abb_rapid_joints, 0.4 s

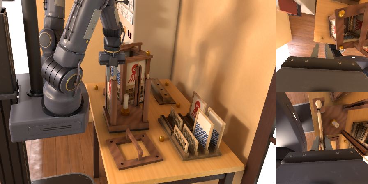R joints -34 26 10 124 -26 48 -23, 286 -20 242, 0 0 -100, 100 -6 0, 17. L joints -42 10 -66 97 -10 71 -20, 382 384 363, 1 0 -100, 0 -100 0, 20. Torso joints 549. Base. Camera -10 -1144 756, 32 84 -44, 94 -32 6
T_ROB_R: MoveAbsJ [-33.9,25.6,10.1,123.8,-25.5,48.2,-22.8], vmax, fine, tool0;
T_ROB_R: g_MoveTo 17.4;
T_ROB_L: MoveAbsJ [-42.5,9.6,-66.3,96.9,-10.1,71.1,-20.3], vmax, fine, tool0;
T_ROB_L: g_MoveTo 20.4;
Set_torso [548.8];
Set_base [0.0,0.0,0.0];

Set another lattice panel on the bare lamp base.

T_ROB_R: MoveAbsJ [-34.0,24.9,10.4,123.6,-25.1,49.0,-23.0], vmax, fine, tool0;
T_ROB_R: g_MoveTo 23.7;
T_ROB_L: MoveAbsJ [-42.6,9.5,-66.3,96.9,-10.3,71.1,-20.2], vmax, fine, tool0;
Set_base [0.0,-0.1,0.0];
